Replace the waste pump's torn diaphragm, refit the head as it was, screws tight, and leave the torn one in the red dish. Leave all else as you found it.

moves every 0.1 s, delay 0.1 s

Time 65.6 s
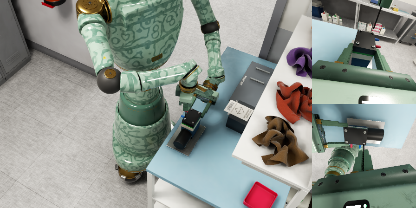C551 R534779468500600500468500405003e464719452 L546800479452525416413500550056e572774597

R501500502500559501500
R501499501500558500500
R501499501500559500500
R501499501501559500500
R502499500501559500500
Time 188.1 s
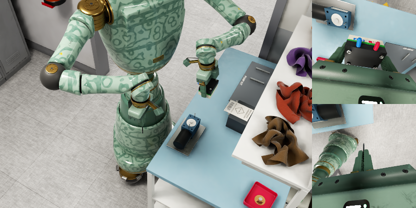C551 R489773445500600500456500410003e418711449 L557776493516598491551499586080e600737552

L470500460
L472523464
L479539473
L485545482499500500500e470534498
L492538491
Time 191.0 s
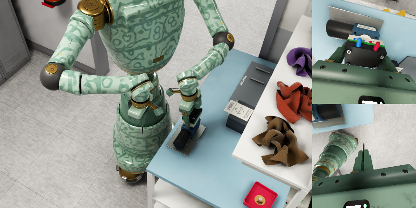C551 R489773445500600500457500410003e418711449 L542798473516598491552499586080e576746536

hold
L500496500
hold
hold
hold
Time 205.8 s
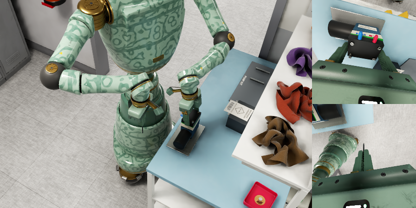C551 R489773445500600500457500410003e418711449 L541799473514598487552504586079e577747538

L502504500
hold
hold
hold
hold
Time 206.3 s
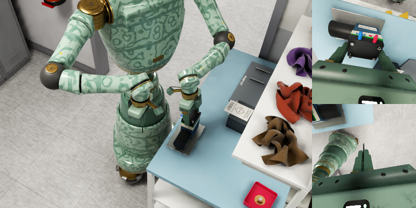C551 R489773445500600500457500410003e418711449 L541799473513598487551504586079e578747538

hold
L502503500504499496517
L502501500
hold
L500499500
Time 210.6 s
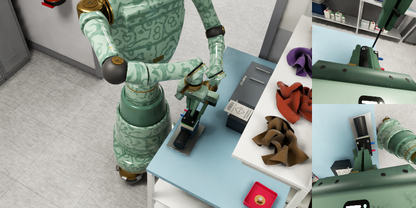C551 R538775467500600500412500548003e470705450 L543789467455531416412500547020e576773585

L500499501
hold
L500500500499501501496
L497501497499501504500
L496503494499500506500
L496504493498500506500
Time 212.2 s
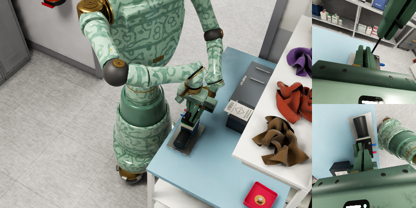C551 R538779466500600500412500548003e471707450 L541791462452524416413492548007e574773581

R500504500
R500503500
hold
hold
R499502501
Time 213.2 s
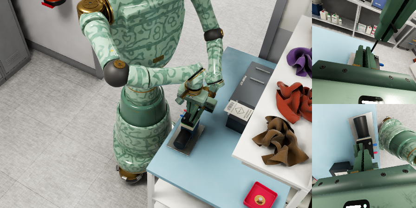C551 R539781466500600500412500548003e471709451 L541792462451525416413492548007e574773581

hold
L500498501
L500497501501500499500
L500497500
L500495500500500499500
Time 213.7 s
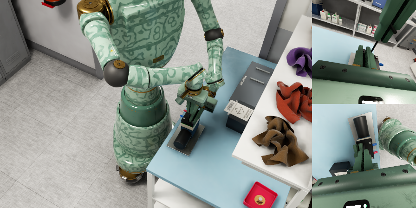C551 R539781466500600500412500548003e471709451 L541791462452526416413493548008e574773581

L500493500
L499492500499499499500
R499502500500500500500 L500492500499499499500
L500493500499500499500
hold
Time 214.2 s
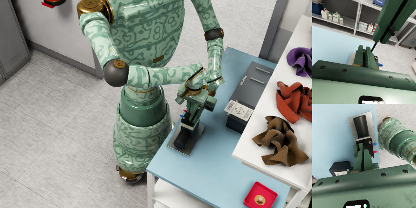C551 R539780466500600500412500548003e471709451 L540790462453528416412495548008e575773581

hold
hold
L500496500
hold
hold
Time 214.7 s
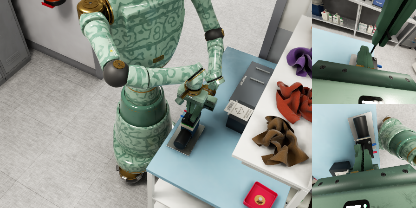C551 R539781466500600500412500548003e471709450 L540788462453527416412495548000e575773580

hold
hold
hold
hold
hold
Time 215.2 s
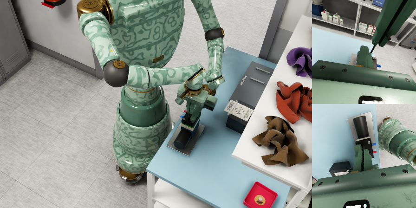C551 R539781466500600500412500548003e471709451 L540789462453527416412495548000e575773581

hold
hold
hold
hold
hold
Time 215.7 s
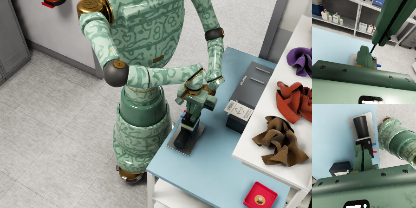C551 R539781466500600500412500548003e471709451 L541789462453527416412495548000e575773581

hold
hold
hold
hold
hold
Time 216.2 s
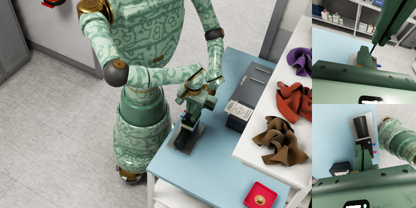C551 R539781466500600500412500548003e471709451 L541789462453527416412495548000e575773581

hold
hold
hold
hold
hold
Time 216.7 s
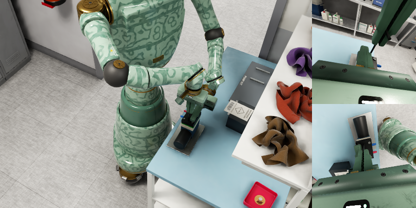C551 R539781466500600500412500548003e471709451 L540789462453527416412495548000e575773581

hold
hold
hold
hold
hold
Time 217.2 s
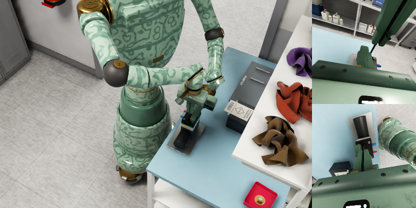C551 R539781466500600500412500548003e471709451 L540789462453527416412495548000e575773581

hold
hold
hold
hold
hold
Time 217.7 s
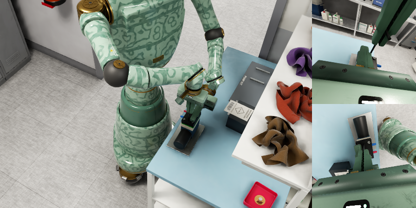C551 R539781466500600500412500548003e471709451 L540789462453527416412495548000e575773581

hold
hold
hold
hold
hold
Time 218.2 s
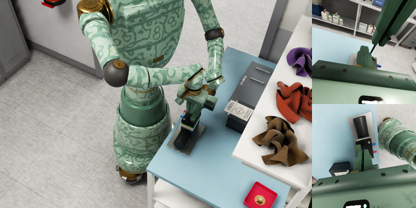C551 R539781466500600500412500548003e471709451 L540789462453527416412495548000e575773581

hold
hold
hold
hold
hold
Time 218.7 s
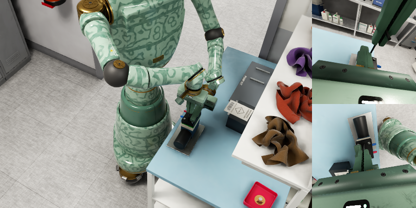C551 R539781466500600500412500548003e471709451 L541789462453527416412495548000e575773581

R500501500
hold
hold
hold
hold
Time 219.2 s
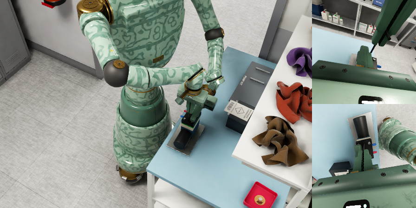C551 R539781466500600500412500548003e471709451 L540789462453527416412495548000e575773581

hold
hold
hold
hold
hold
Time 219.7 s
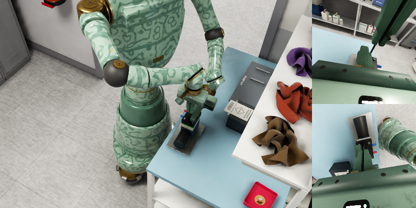C551 R539781466500600500412500548003e471709451 L540789462453527416412495548000e575773581

hold
hold
hold
hold
hold
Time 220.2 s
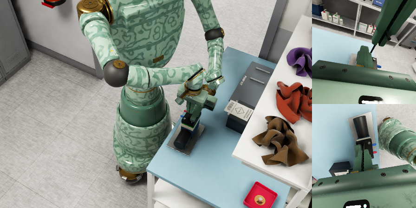C551 R539781466500600500412500548003e471709451 L540789462453527416412495548000e575773581

hold
hold
hold
hold
hold
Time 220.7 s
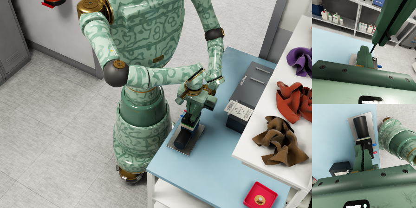C551 R539781466500600500412500548003e471709451 L541789462453527416412495548000e575773581

hold
hold
hold
hold
hold
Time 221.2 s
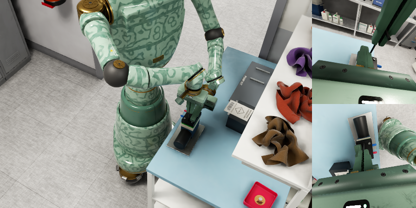C551 R539781466500600500412500548003e471709451 L541789462453527416412495548000e575773581

hold
hold
hold
hold
hold
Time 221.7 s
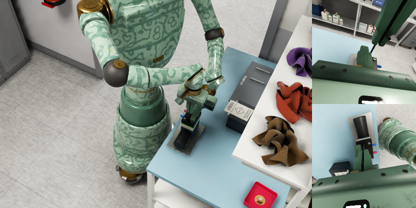C551 R539781466500600500412500548003e471709451 L540789462453527416412495548000e575773581

hold
hold
R500495500 L504497508
R500494500 L505496510
L503498506
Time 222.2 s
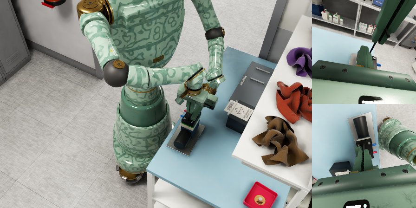C551 R539780466500600500412500548003e471708450 L542788464453527416412495548000e576773582

hold
hold
hold
hold
hold
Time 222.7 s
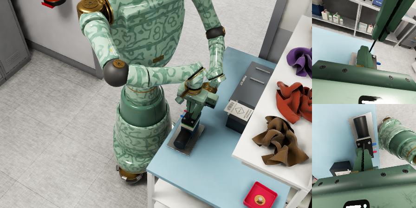C551 R539779466500600500412500548003e471708450 L542788465453527416412495548000e576772583

hold
hold
hold
hold
hold
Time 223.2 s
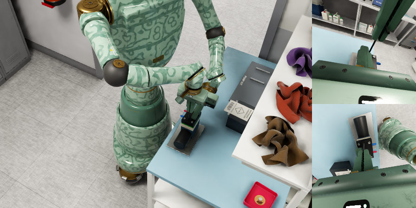C551 R539779466500600500412500548003e471708450 L542788465453527416412495548000e576772583

hold
hold
hold
hold
hold
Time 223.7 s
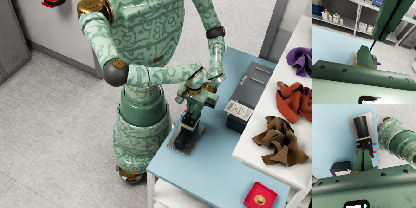C551 R539779466500600500412500548003e471708450 L542788465453527416412495548000e576772583

hold
hold
hold
hold
hold
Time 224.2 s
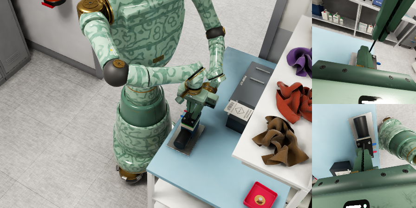C551 R539779466500600500412500548003e471708450 L542788465453527416412495548000e576772583

hold
hold
hold
hold
hold
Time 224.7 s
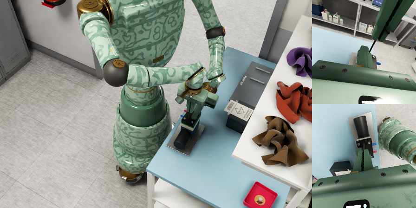C551 R539779466500600500412500548003e471708450 L542788465453527416412495548000e576772583

hold
hold
hold
hold
hold
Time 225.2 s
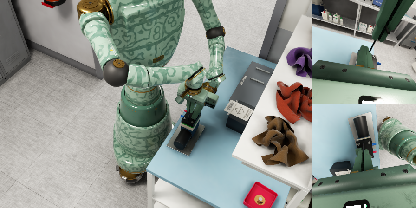C551 R539779466500600500412500548003e471708450 L542788465453527416412495548000e576772583

hold
hold
hold
hold
hold
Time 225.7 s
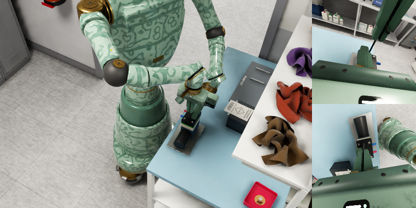C551 R539779466500600500412500548003e471708450 L542788465453527416412495548000e576772583

hold
hold
hold
hold
hold
